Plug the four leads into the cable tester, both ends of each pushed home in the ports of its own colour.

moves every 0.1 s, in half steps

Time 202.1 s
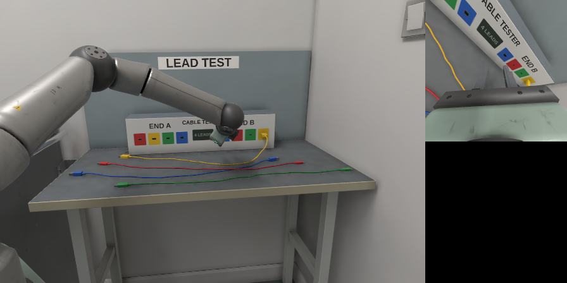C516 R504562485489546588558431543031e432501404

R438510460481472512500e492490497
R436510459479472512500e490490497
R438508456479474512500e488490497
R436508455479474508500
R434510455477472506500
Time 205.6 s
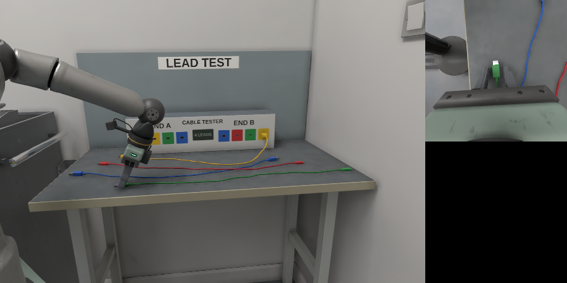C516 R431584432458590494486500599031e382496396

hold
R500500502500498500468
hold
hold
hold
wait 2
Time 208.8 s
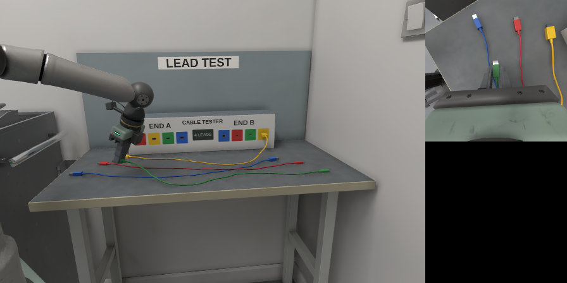C516 R422573455459590514533500594015e378495394

R534492544500536498500
R536492544500536500500
R534494544500536500500e513516515
R534494542500536500500e509520515
R534494542502536500500
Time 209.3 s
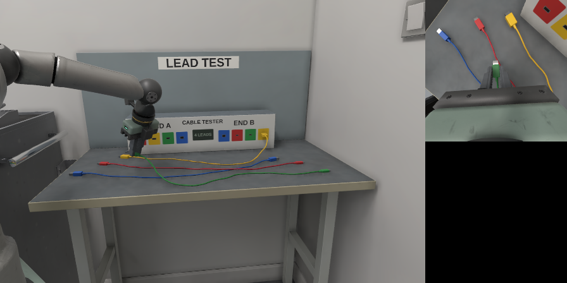C516 R432571468467591527564500577015e382499397

R536494542502536500500
R536494542500536500500
R536492544500536500500
R536492542500536498500
R536494542500536498500
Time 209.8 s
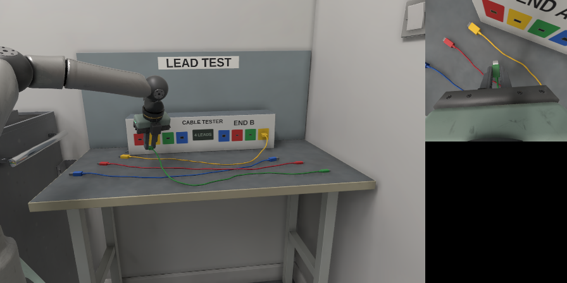C516 R442569479478591536586500551015e386502401

R536494542502536500500
R536492542502536500500e515522516
R534494542500536500500e515526516
R532496543500532500500e518526516
R523500551502524500500
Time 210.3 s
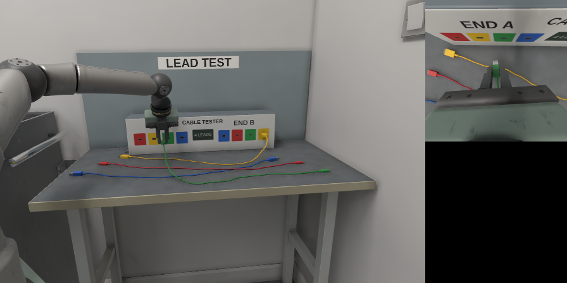C516 R452568491492591541598500519015e391508405

R511506553502516500500
R502508544
R497506530
R499504514
R500502504500500500500
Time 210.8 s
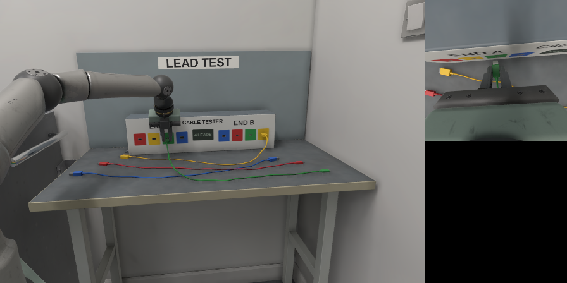C516 R453569501495590543599500512015e397513408

hold
hold
R502498504
R501496510498502500500
R501498512
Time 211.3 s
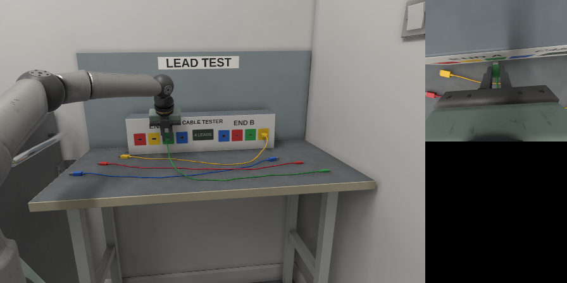C516 R453569503495591542599500511015e398514409

R499498514
R498500516
R494502521502500500500
R491504525
R489504525
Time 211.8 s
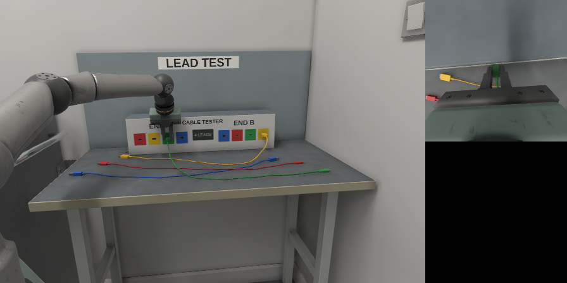C516 R453569506496591540599500511015e401516410

R489504525
hold
hold
R495502514504500500500
R500500504500500500500
R500500502
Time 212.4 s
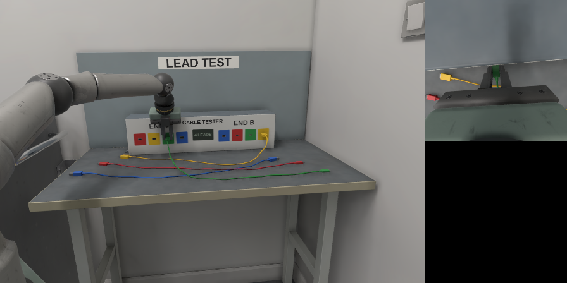C516 R453569506496592539599500511015e402516410

R500500502502500500516
hold
hold
hold
R500498500
R501490494
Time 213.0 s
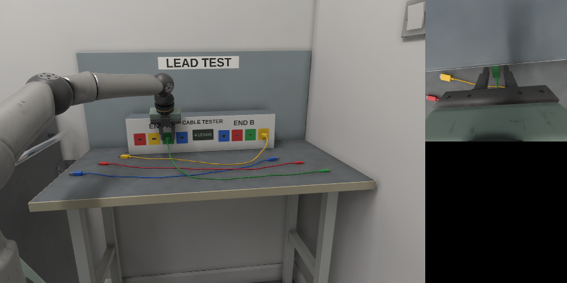C516 R453569506496592539599500511031e402516410

R504478484
R513462473502504500500
R526454464508508501500
R544466466516516502500
R559484474520522500500e483484490
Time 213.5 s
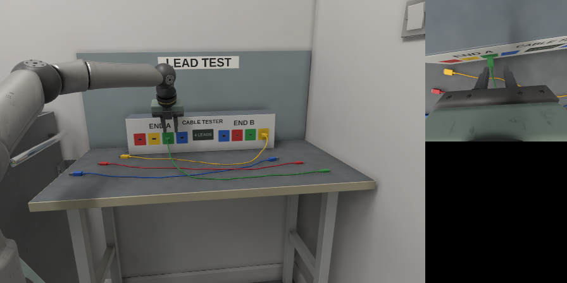C516 R459559498498589546600500504031e397508407

R566492479522524498500e488492495
R566492479524526498500e491488493
R569494477524526498500e492492495
R569494477522526496500
R569494477523526494500
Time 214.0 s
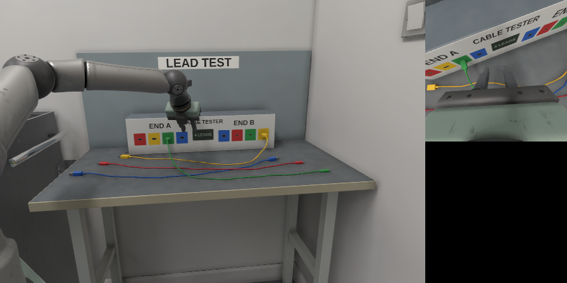C516 R478557492513576563598500479031e395505405

R569492477523526492500
R569492477523526492500e498508502
R571492475523526492500e499516506
R571492475521524490500
R571492475521524488500
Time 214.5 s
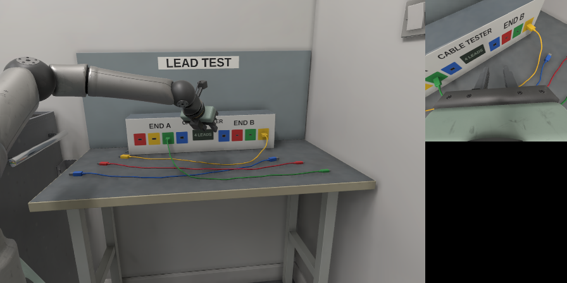C516 R498555485535559572590500456031e395507406

R569492475521526488500e499528510
R569492473522526486500e501540514
R571492473520526486500e504548517
R573492471520526486500e506552517
R571492471518526484500e510558517
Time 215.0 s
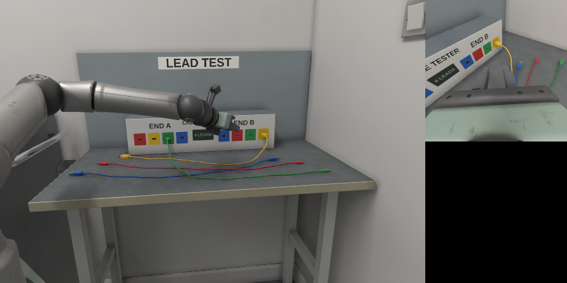C516 R518553477559539570576500435031e397518410

R573494469516528483500e515560516
R584498466513528487500e531552515
R594506465509530491500e549542515
R600514468502530496500e563516510
R598524470496528504500
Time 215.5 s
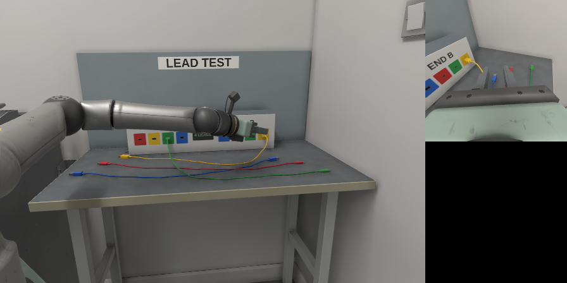C516 R542554468580526554556500417031e408529413

R598532470493526511500
R593534473492524515497
R583530478492520515497
R568526483493516513500
R562524486495514514500
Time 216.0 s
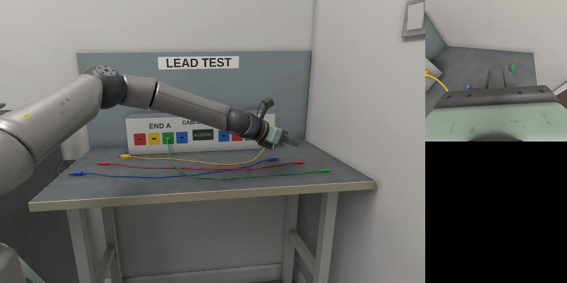C516 R566563461586539533536499407028e438510406

R566522485497516514500
R568522483494518516500
R566526485494516518500
R562526484496514516500
R550524487499512514500
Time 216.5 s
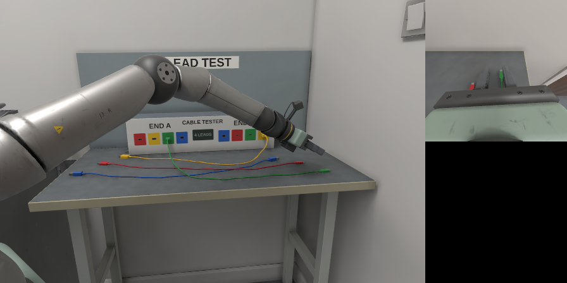C516 R583568456584551519522499403028e471509390

R531516491499508508500
R517510496500504504500
hold
hold
hold
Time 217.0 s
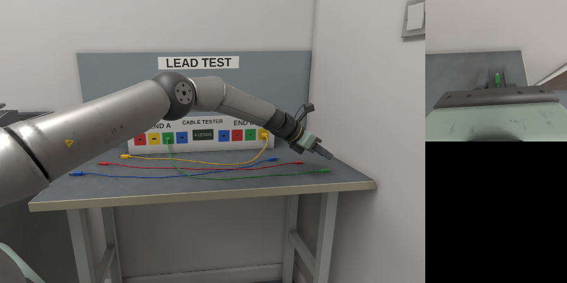C516 R590571455582556514517500401028e477515388

R500500500
R500504500
R500512500
R502524500
R502536500
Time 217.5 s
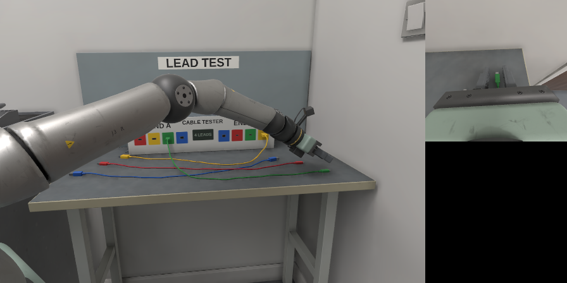C516 R590575455582556514517499401028e477517388

R500540500
R500534500502498500500
R500526500
R500520500
R500512502
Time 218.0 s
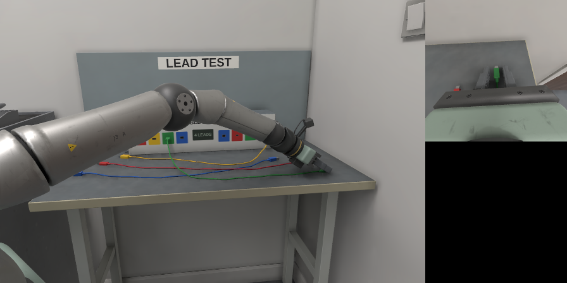C516 R590583455582556515518500402028e477521389

hold
hold
R500500500500500500472
hold
hold
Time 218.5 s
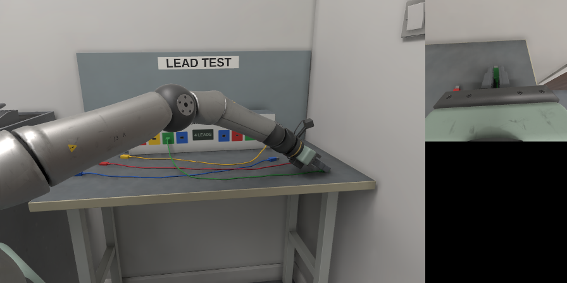C516 R590583455582556515518500402011e477522389

hold
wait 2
R500486500
R498470502
R489450507500494500500
R480440516500486500500
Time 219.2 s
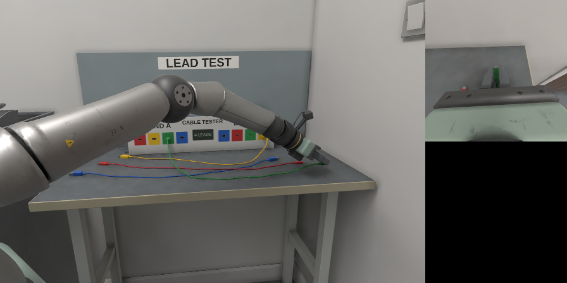C516 R589575456581556518521500402011e476517389

R465452529500476500500
R454474540500468500500
R447484543500464500500
R448486541500464502500
R448486541500464502500
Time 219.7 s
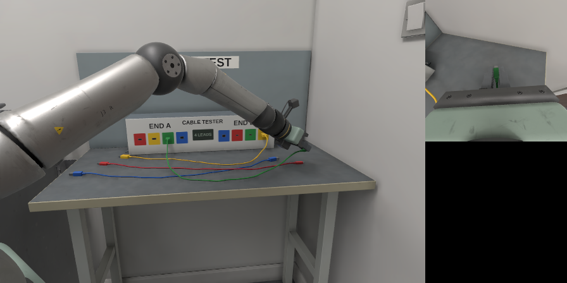C516 R575568467572556542550500414011e472502385

R448488541500464500500
R445490543500464500500
R446492541500464502500
R446490541500462502500
R444494541500462500500
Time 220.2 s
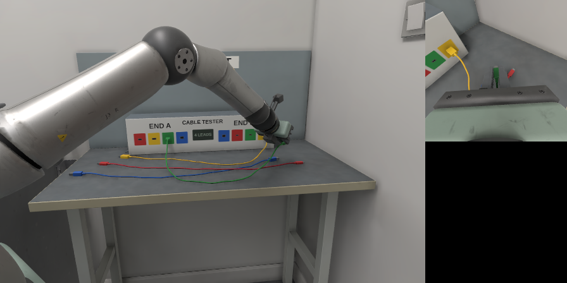C516 R560565479553556564577500436011e479497375

R444496541502464500500
R442498540502464502500
R444498539500462500500
R446500537500462500500
R446502537502464502500
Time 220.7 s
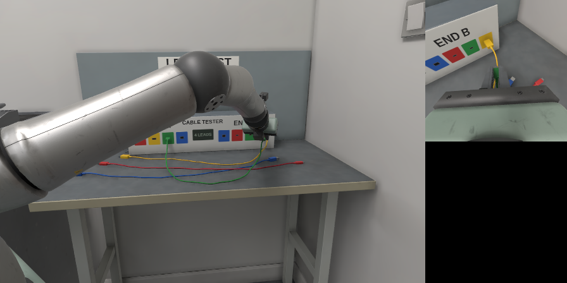C516 R544565490527556578594500467011e493508364

R444504537502464502500
R442504536500464500500
R444504537500464500500e510574517
R444504539500464500500
R448506541502466500500
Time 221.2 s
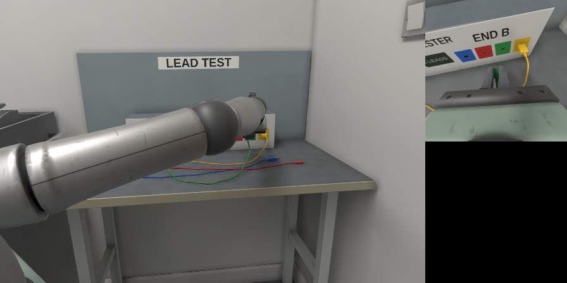C516 R528565501499556583600501501011e498527366

R457506548502476500500
R473512552500486500500
R484510543
R493506529
R501502514
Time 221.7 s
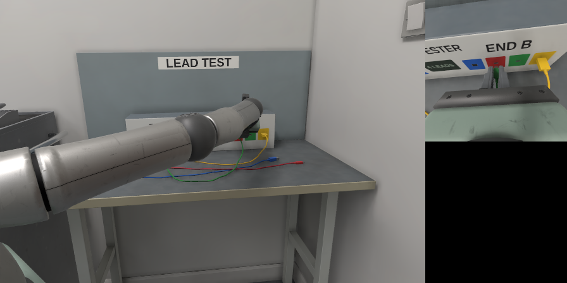C516 R523568511491556582599501510011e488536382

R499502506
hold
hold
R502498504500498500500
R501498508
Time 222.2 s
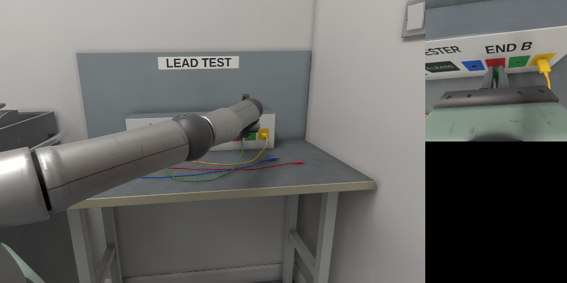C516 R523568512490556582599501511011e486536384

R499500510
R499500510500500498500
R496500516
R492502521
R487504525502504500500
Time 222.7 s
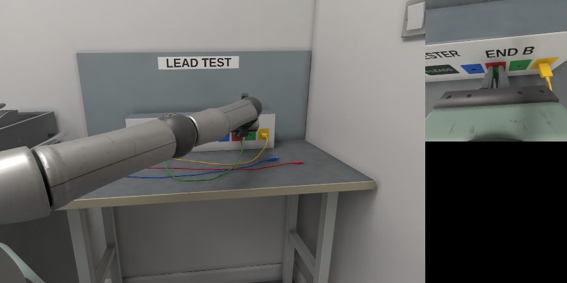C516 R523568515491557582599501511011e477537392

R486504523
R486504521504502500500
hold
hold
R495502512502500500500
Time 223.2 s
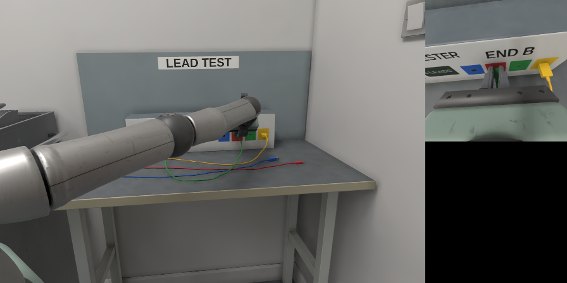C516 R523568515492557581599500510011e476537393

R500500502
R500498502502500500500
R500498502500500500517
R498498504
hold
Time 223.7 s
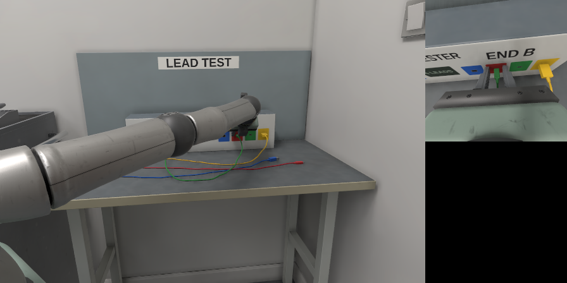C516 R522567515491558581599500510028e476537393

hold
hold
hold
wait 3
R502500500500500498500
R500500502503500494500
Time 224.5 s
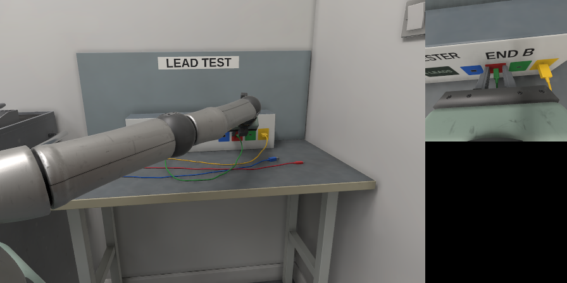C516 R523567515492557582599499510028e476537393

R500500500503498490500e531478471
R500502498502498484500
R500502496502500476500
R498504496503498470500
R498502498504498464500
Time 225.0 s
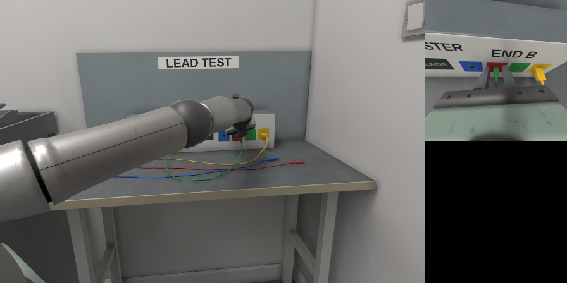C516 R522568515503556583597477512028e485529383

R498500500504500464500
R500502498504500464500
R500502498504500464500
R500502500504500464500
R498502500504500464500
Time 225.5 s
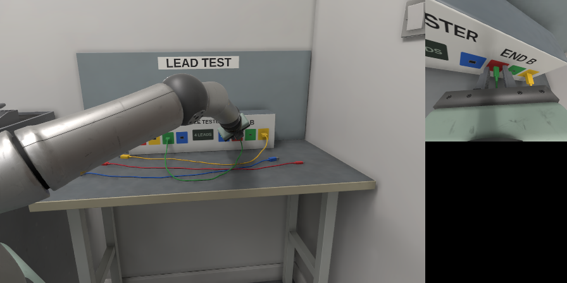C516 R522569514522548585583445510028e484517381

R498504500504500464500
R500502500504500464500e414446552
R504500498506502462500e408464555
R508498499506502462500
R508498499504502462500
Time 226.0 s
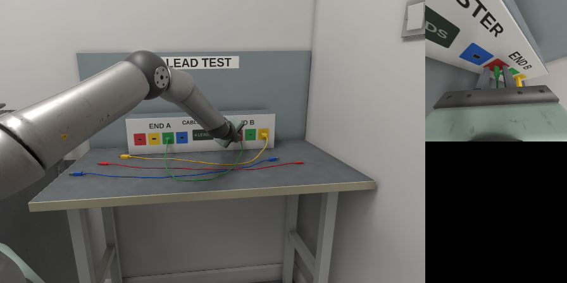C516 R523569514536534587559419507028e464505393

R504500498504502464500
R502502498504502464500
R504502498504502462500
R502502500504502462500
R502502500506502464500
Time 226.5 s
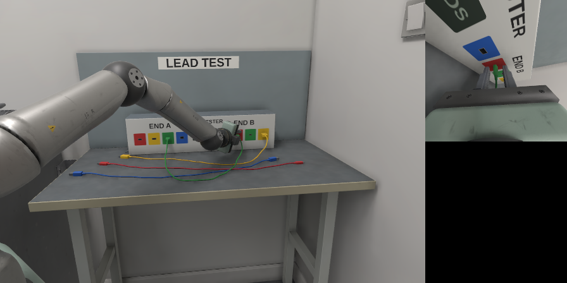C516 R523569514546516587527404503028e448510403

R502500498506502464500
R502500498503500466500
R502500500503500470500
R502500500504502480500
R498502500503502488500
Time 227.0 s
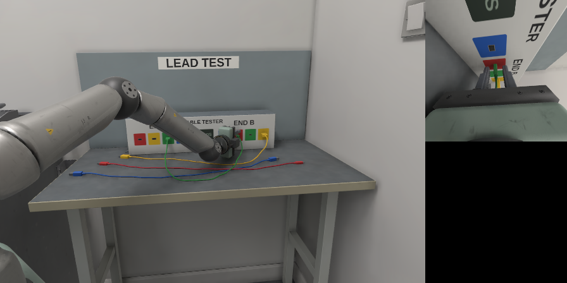C516 R523568514549500587501400500028e443518408

hold
hold
hold
R502500500500500500472
hold
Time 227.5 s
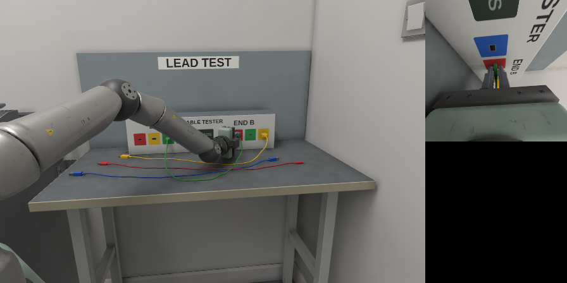C516 R524569513549500587500400500007e442519408

R500500500
hold
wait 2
R501498492
R504498484
R512498477500498500500
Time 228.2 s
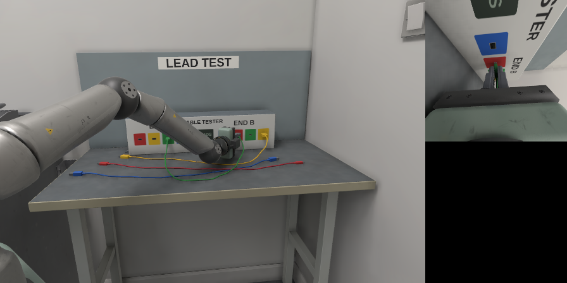C516 R524569512549500587500400500006e442518408

R521498476
R531500491500498500500
R538502504500496500500
R544502506500496500500
R540500506500496500500
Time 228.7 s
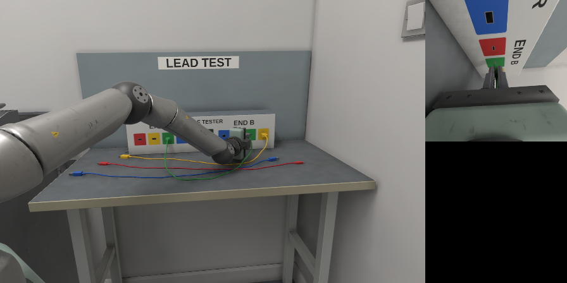C516 R534569510546500589500400500006e449521406

R532500505500496500500
R522502504
R510500503
R504500500
hold
